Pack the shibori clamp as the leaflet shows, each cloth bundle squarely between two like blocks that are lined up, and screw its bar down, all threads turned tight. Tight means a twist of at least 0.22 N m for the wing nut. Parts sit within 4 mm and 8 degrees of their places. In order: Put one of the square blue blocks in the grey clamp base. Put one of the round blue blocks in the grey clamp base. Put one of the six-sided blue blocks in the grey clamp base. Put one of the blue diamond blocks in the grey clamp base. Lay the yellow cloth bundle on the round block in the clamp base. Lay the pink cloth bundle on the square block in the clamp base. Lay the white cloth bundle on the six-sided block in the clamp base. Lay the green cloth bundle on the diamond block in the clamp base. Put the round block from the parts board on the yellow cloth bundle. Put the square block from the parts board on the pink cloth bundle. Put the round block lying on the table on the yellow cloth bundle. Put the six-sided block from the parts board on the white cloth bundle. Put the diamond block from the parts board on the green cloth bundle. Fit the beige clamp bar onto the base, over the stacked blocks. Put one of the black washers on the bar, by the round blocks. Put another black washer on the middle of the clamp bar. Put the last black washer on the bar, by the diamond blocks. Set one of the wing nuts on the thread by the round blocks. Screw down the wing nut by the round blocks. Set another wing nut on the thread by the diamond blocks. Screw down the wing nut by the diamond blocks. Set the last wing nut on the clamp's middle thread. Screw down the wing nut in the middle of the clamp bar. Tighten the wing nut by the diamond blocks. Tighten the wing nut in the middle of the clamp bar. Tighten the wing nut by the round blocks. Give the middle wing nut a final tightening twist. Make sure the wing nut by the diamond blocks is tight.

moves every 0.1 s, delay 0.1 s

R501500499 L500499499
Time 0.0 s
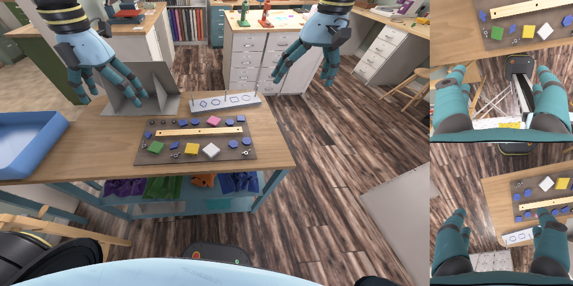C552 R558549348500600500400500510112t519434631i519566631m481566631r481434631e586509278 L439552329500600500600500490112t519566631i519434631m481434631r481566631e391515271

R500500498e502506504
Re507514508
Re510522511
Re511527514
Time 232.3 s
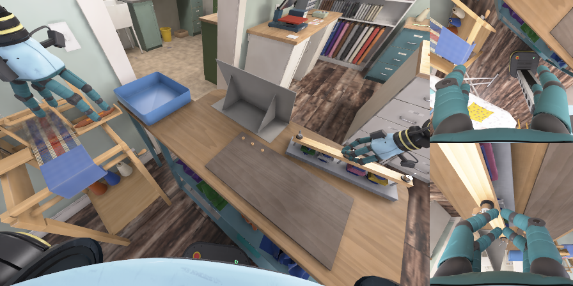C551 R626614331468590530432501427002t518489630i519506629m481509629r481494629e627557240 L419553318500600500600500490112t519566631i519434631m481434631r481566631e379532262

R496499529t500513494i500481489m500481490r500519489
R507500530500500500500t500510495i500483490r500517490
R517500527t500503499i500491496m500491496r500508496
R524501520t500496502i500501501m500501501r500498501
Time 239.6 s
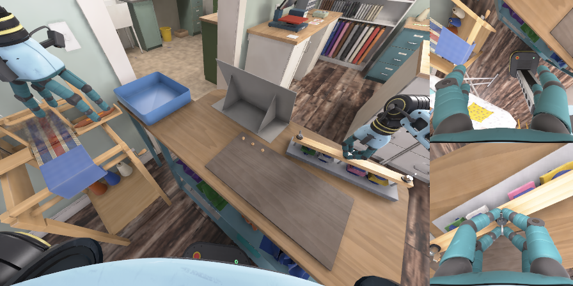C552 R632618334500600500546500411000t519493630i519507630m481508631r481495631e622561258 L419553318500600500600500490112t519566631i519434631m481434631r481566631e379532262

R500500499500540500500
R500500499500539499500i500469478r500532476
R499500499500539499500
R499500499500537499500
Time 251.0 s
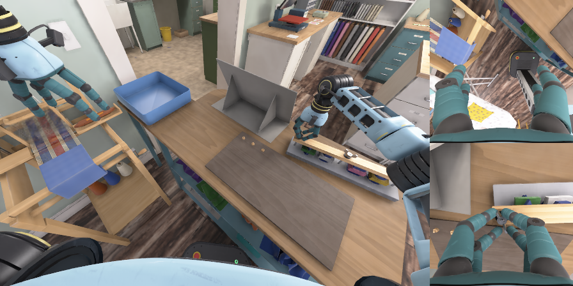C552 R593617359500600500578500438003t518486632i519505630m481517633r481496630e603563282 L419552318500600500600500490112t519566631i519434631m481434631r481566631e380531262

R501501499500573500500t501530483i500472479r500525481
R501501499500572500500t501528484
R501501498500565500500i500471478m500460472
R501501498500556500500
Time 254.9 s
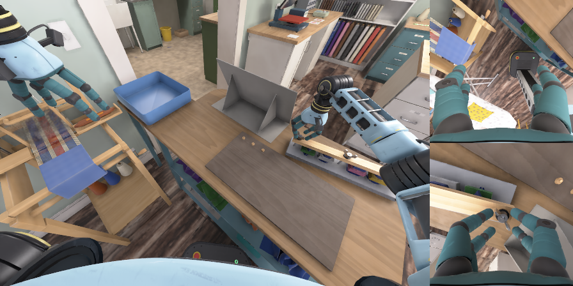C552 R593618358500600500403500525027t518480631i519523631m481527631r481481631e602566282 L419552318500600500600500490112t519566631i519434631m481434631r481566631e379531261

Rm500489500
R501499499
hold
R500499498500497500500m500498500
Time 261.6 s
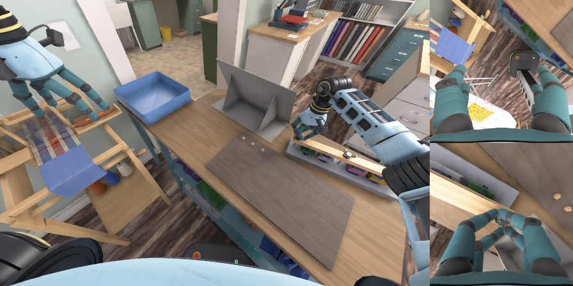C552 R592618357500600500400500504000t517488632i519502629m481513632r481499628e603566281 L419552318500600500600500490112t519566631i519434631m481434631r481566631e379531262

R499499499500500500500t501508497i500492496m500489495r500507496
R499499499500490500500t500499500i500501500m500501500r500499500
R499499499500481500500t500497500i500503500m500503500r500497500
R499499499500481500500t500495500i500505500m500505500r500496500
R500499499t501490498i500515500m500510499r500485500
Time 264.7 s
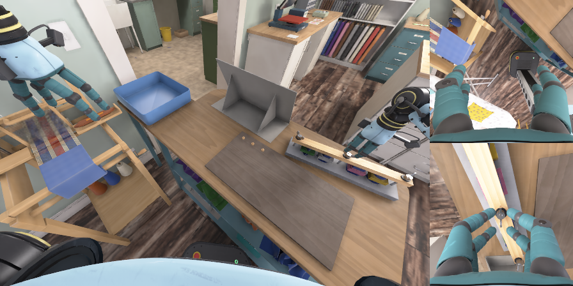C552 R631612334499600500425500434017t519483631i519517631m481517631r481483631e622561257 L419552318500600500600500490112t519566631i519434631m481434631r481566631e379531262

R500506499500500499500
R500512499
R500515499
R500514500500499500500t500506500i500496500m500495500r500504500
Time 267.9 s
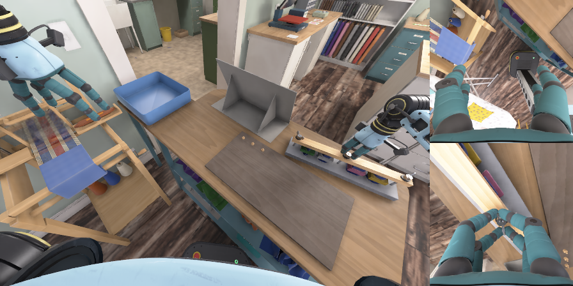C552 R631618334500600500408500461000t518489632i519502629m481512632r481498629e622563258 L419552318500600500600500490112t519566631i519434631m481434631r481566631e379531262

Ri499478484m499459471r499523483
hold
Rt501522489i499484490m499469482r499517489
R499500499t500507497i500495497m500490496r500505497
Rt500499500i500501500m500501500r500499500
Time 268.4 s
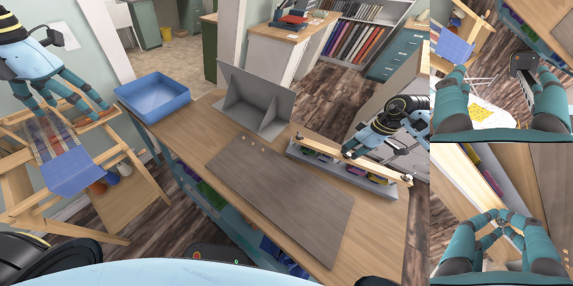C552 R631618334500600500408500461000t518489632i519503629m481511632r481497629e622563258 L419552318500600500600500490112t519566631i519434631m481434631r481566631e379531262

Rt500497500i500503500m500504500r500497500
Rt500495500i500507500m500505500r500494500
Rt501491499i500516501m500510499r500485501
Rt501491499i500514502m500507499
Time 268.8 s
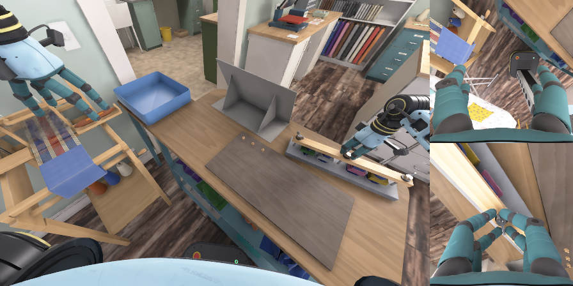C552 R631618334500600500407500462005t517485632i519506629m481515632r481494629e622563258 L419552318500600500600500490112t519566631i519434631m481434631r481566631e379531262

Rt501497499m500503499
hold
hold
R500499499500498500500
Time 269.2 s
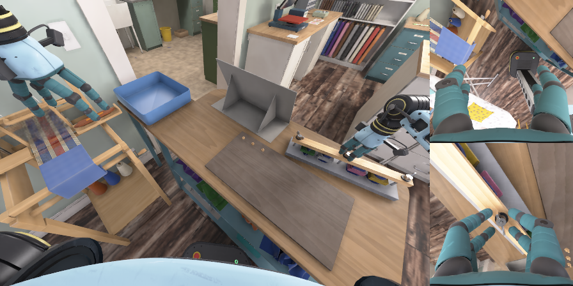C552 R631618334500600500407500463024t518479631i519519631m481521631r481481631e622563258 L419552318500600500600500490112t519566631i519434631m481434631r481566631e379531262

R500499499500489500500t500501500
R500498499500481500500
R499499499500482500500
R499499499
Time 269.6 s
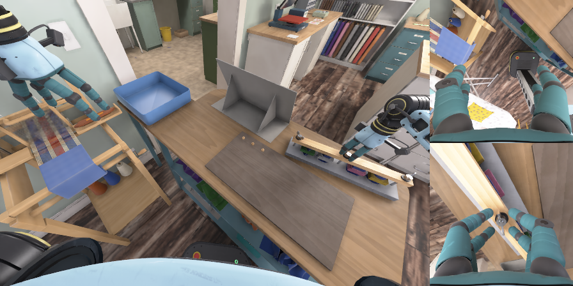C552 R631618334500600500411500455024t518480631i519519631m481521631r481480631e622562258 L419552318500600500600500490112t519566631i519434631m481434631r481566631e379531262

hold
R500499499
hold
hold
R500493499
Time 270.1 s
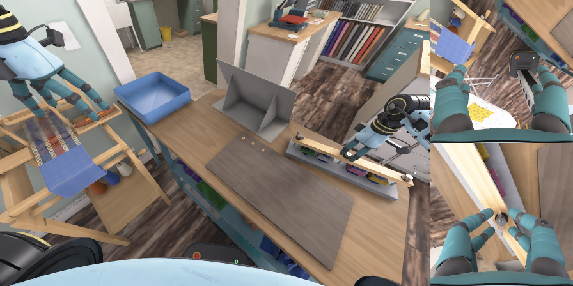C552 R631618334500600500416500446023t518480631i519519631m481521631r481480631e622562258 L419552318500600500600500490112t519566631i519434631m481434631r481566631e379531262

R500483499
R504477496501497500500
R510476492500492500500
R520481486500482500500
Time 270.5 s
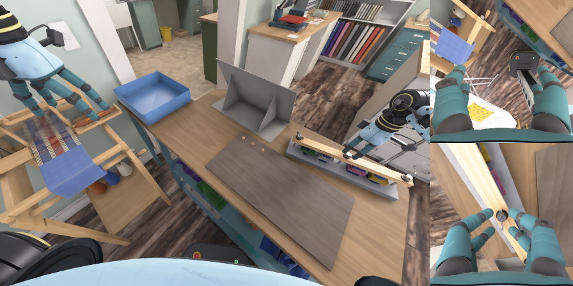C552 R632613333500600500416500445023t518480631i519519631m481521631r481480631e622561257 L419552318500600500600500490112t519566631i519434631m481434631r481566631e379531262

R530489481500471500500t500501500i500499500m500498500
R536496477500462500500t500503499i500495499m500495498r500504499
R539500475500455500500t500511496i500483494m500482493r500516494
R539502474500452500500t500504499i500494498m500493498r500506499
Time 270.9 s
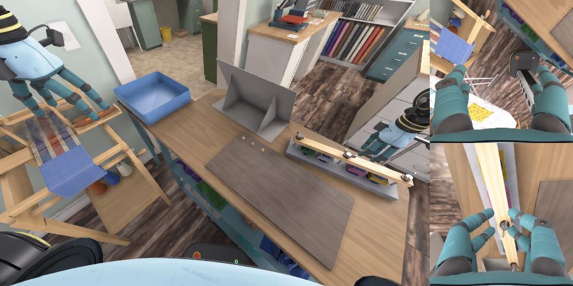C552 R641610328500600500437500422019t518482630i519517631m481518630r481482630e624559254 L419552318500600500600500490112t519566631i519434631m481434631r481566631e379531262

R539502475500451499500t500510496i500485493m500484493r500515494
R538502475500450499500t500496502i500508503m500507503r500493503
R538502475500450499500
R539502475500451499500r500491504
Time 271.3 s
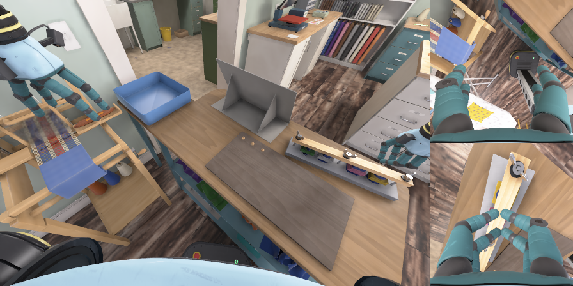C552 R654611320500600500486500401005t518488629i519509628m481509628r481490628e625558249 L419552318500600500600500490112t519566631i519434631m481434631r481566631e379531262

R539502475500454500500
R536502476500459500500t500499501
R532502478500466499500
R524502483500476499500
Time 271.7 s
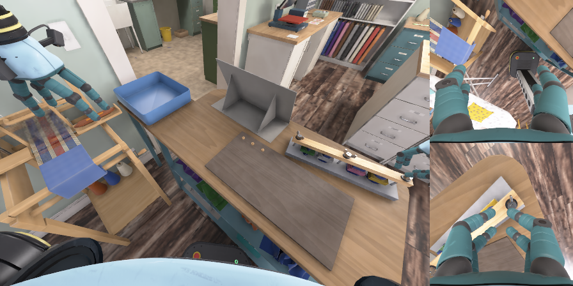C552 R664612314499600500530500405017t518483631i519517631m481516630r481483631e626557248 L419552318500600500600500490112t519566631i519434631m481434631r481566631e379531262

R514501489m500501501
hold
hold
R500499499
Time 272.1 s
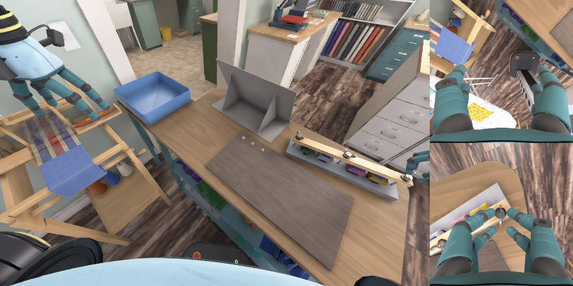C552 R671612310500600500549500413018t518483631i519517631m481517631r481483631e626557248 L419552318500600500600500490112t519566631i519434631m481434631r481566631e379531262

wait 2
R499505500
R499510501500501500500
R499514501
R499513501t500506500i500496500m500494500r500505500
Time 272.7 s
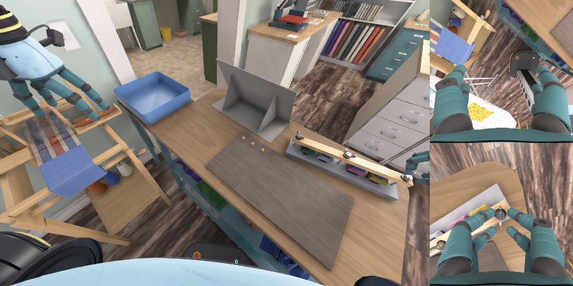C552 R671613310500600500550500413018t518483631i519517631m481517631r481483631e626557248 L419552318500600500600500490112t519566631i519434631m481434631r481566631e379531262

R499509500
R499505499t500506500i500496500m500494500r500505500
Rt500506500i500496500m500494500r500505500
Rt500506500i500496500m500494500r500505500
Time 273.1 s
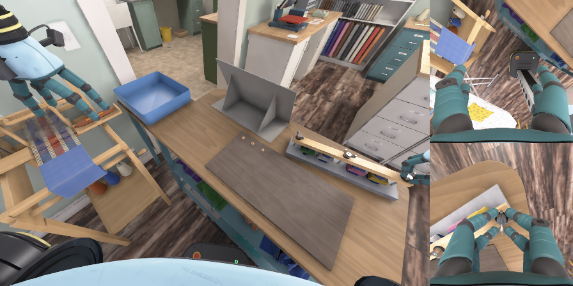C552 R671617311500600500549500413010t518488631i519514631m481513631r481487631e625558249 L419552318500600500600500490112t519566631i519434631m481434631r481566631e379531262

Rt500506500i500496500m500494500r500505500
Rt500501499i500496500m500499499r500505500
Ri500498500r500501500
Rt500511495i500487494m500484492r500514493
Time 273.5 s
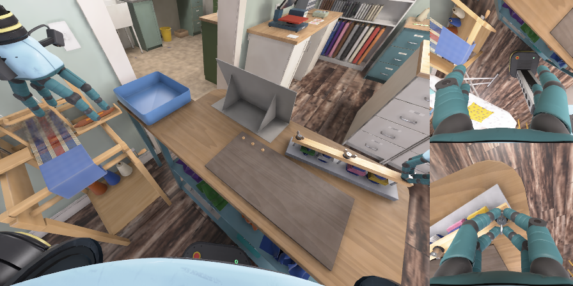C552 R671617311500600500549500413001t518493632i519510631m481509632r481491632e625559249 L419552318500600500600500490112t519566631i519434631m481434631r481566631e379531262

R500500499t500520490i500474485m500471483r500526484
Rt500526484i500466475m500464474r500535474
R499500499t500524485i500467476m500465475
R499500499500502500500
R500500499500512500500
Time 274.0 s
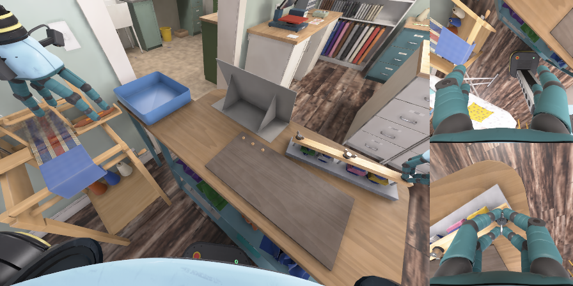C552 R671618311500600500549500413000t518495630i519508630m481507631r481493631e625559249 L419552318500600500600500490112t519566631i519434631m481434631r481566631e379531262

R500500499500524500500
R500500498500533500500
R499500498500536500500
R499500498500527500500
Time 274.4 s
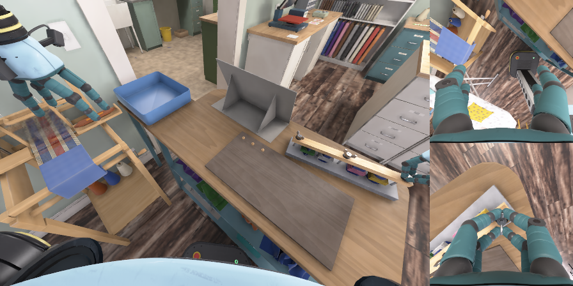C552 R671618311500600500531500405000t518495630i519508630m481507631r481493631e625559249 L419552318500600500600500490112t519566631i519434631m481434631r481566631e379531262

hold
hold
R499500499500502499500
hold
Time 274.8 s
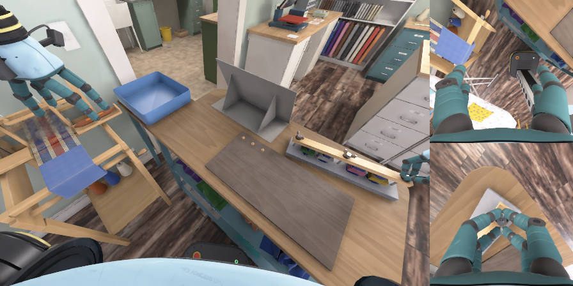C552 R671618310500600500508500400000t518495630i519508630m481506631r481493631e625559249 L419552318500600500600500490112t519566631i519434631m481434631r481566631e379531262

hold
hold
hold
hold
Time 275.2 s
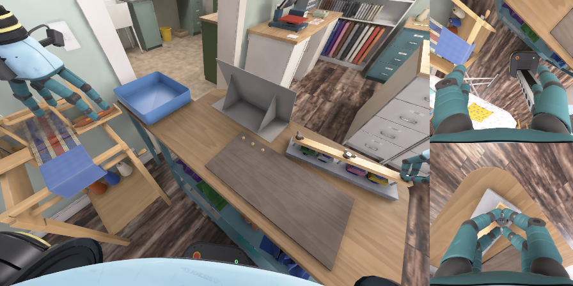C552 R671618311500600500507500400000t518495630i519508630m481506631r481493631e625559249 L419552318500600500600500490112t519566631i519434631m481434631r481566631e379531262

hold
hold
hold
hold
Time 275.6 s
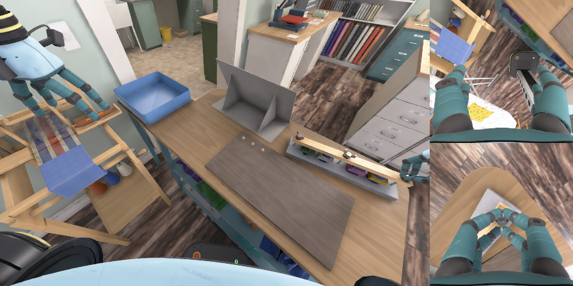C552 R671618311500600500507500400000t518495630i519508630m481506631r481493631e625559249 L419552318500600500600500490112t519566631i519434631m481434631r481566631e379531262

hold
hold
hold
hold
hold
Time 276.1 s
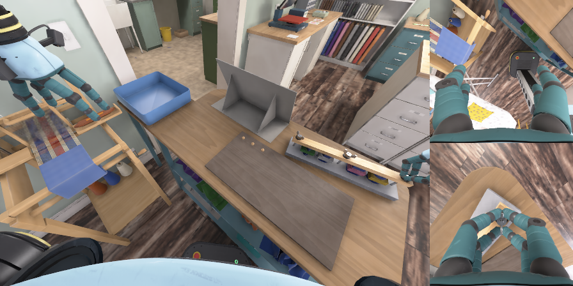C552 R671618311500600500507500400000t518495630i519508630m481506631r481493631e625559249 L419552318500600500600500490112t519566631i519434631m481434631r481566631e379531262

hold
hold
Rt500523487i500467476m500466476
hold
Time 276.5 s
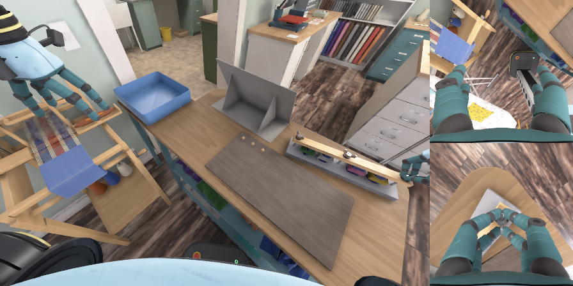C552 R671618311500600500507500400000t518495630i519508630m481506631r481493631e625559249 L419552318500600500600500490112t519566631i519434631m481434631r481566631e379531262

hold
hold
hold
hold
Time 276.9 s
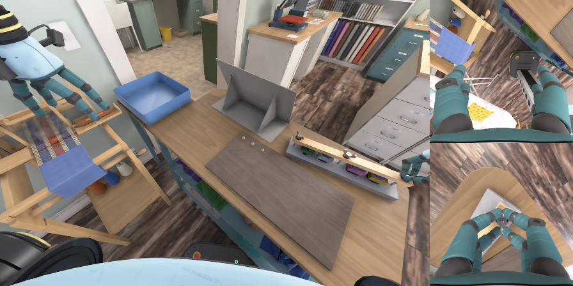C552 R671618311500600500507500400000t519495631i519508630m481506631r481493631e625559249 L419552318500600500600500490112t519566631i519434631m481434631r481566631e379531262

hold
hold
hold
hold
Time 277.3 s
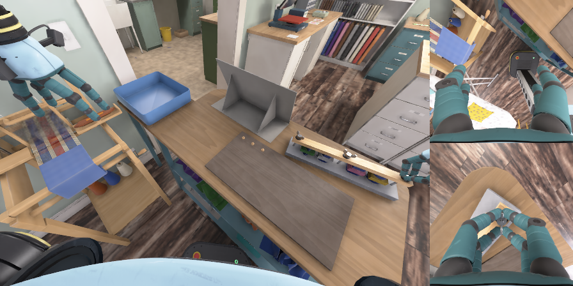C552 R671618311500600500507500400000t519495631i519508630m481506631r481493631e625559249 L419552318500600500600500490112t519566631i519434631m481434631r481566631e379531262

hold
hold
hold
hold
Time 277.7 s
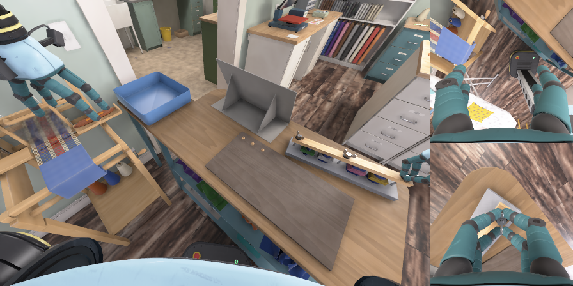C552 R671618311500600500507500400000t519495631i519508630m481506631r481493631e625559249 L419552318500600500600500490112t519566631i519434631m481434631r481566631e379531262

hold
hold
hold
hold
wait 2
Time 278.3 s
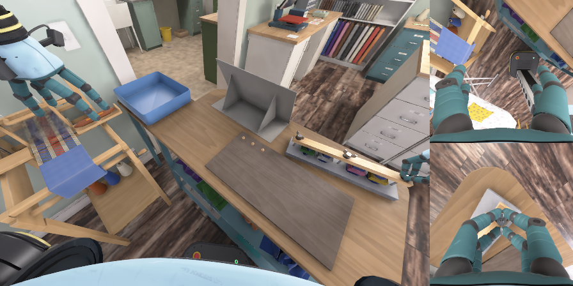C552 R671618311500600500507500400000t519495631i519508630m481506631r481493631e625559249 L419552318500600500600500490112t519566631i519434631m481434631r481566631e379531262

hold
hold
Ri500466475m500466477r500534474
hold
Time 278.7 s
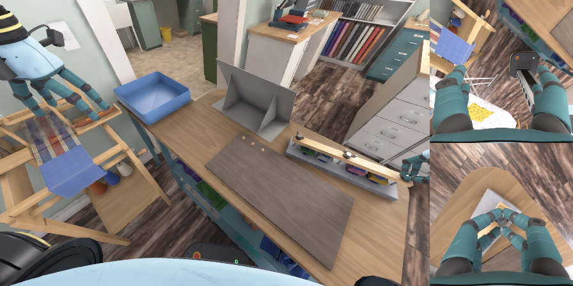C552 R671618311500600500507500400000t519495631i519508630m481506631r481493631e625559249 L419552318500600500600500490112t519566631i519434631m481434631r481566631e379531262

hold
hold
R499500499500502500500
R499500499500512500500
R499500499500523500500
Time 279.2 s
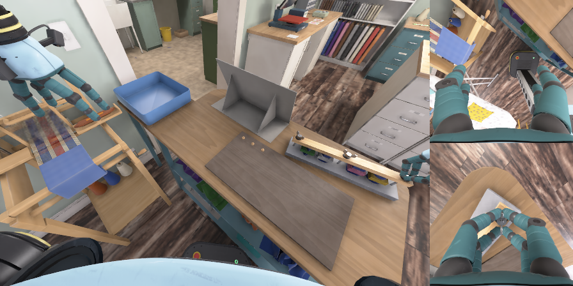C552 R671618311500600500507500400000t519495631i519508630m481506631r481493631e625559249 L419552318500600500600500490112t519566631i519434631m481434631r481566631e379531262

R499500499501532500500
R499500499501536500500
R499500499500537500500
R499500499500538500500
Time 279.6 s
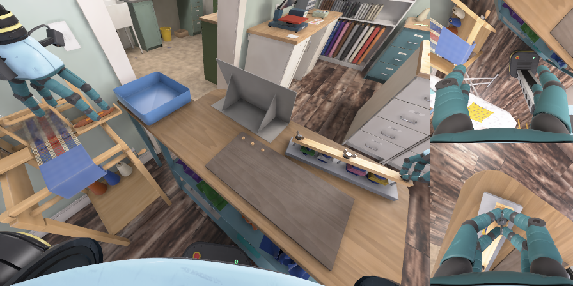C552 R671618311500600500478500402000t519495631i519508630m481507631r481493631e625559249 L419552318500600500600500490112t519566631i519434631m481434631r481566631e379531262

R499500499500538500500
R499500499500538500500
R499500499500538500500
R499500499500536500500
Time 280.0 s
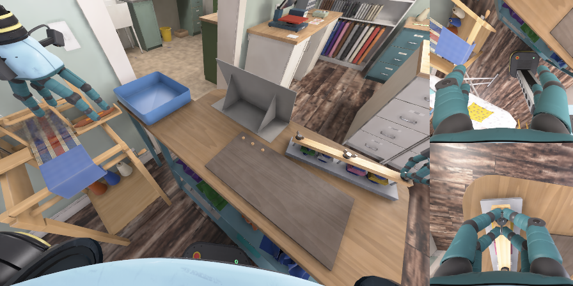C552 R671618310500600500441500420000t519495631i519508630m481507631r481493631e625559249 L419552318500600500600500490112t519566631i519434631m481434631r481566631e379531262

R499500499500527500500
hold
hold
hold
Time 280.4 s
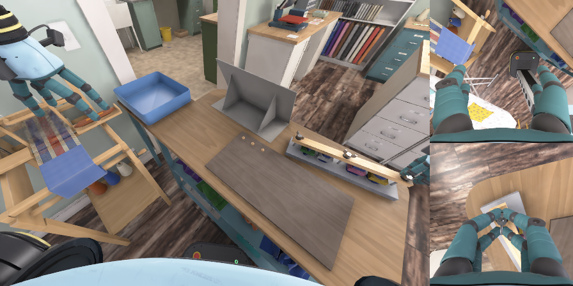C552 R671618310500600500419500441000t518495631i519508630m481507631r481493631e625559249 L419552318500600500600500490112t519566631i519434631m481434631r481566631e379531262

hold
hold
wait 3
R499500499500509499500e500496499
R499500499500519499500
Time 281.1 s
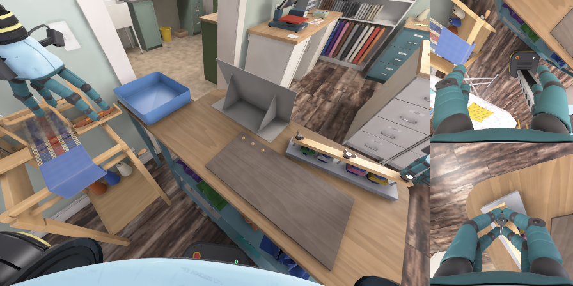C552 R671618310500600500417500444000t519495631i519508630m481506631r481493631e625559249 L419552318500600500600500490112t519566631i519434631m481434631r481566631e379531262

R499500499501527500500
R499500499501529500500
R499500499500522500500
hold
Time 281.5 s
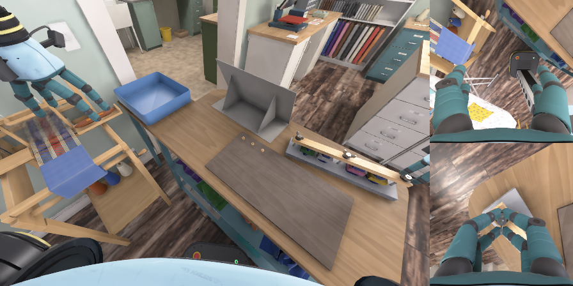C552 R671618310500600500406500465000t518495631i519508630m481507631r481493631e625559249 L419553318500600500600500490112t519566631i519434631m481434631r481566631e379532262

hold
hold
hold
hold
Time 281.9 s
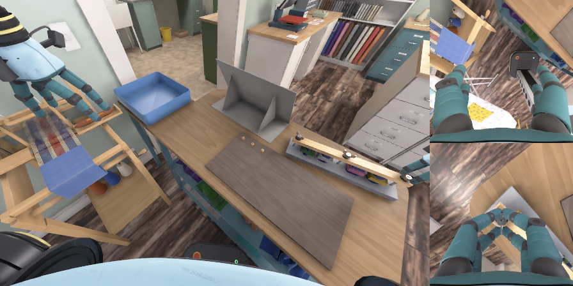C552 R671618310500600500403500476000t518495631i519508630m481507631r481493631e625559249 L419553318500600500600500490112t519566631i519434631m481434631r481566631e379532262

hold
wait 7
R499500499500509500500
R499500499500519500500
R499500499500527500500
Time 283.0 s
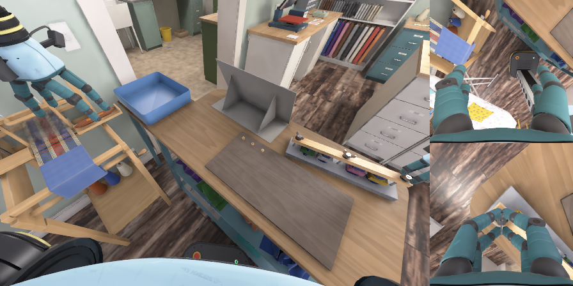C552 R671618310500600500402500480000t518495631i519508630m481507631r481493630e625559249 L419553318500600500600500490112t519566631i519434631m481434631r481566631e379532262

R499500499500529500500
R499500500500522500500
hold
hold
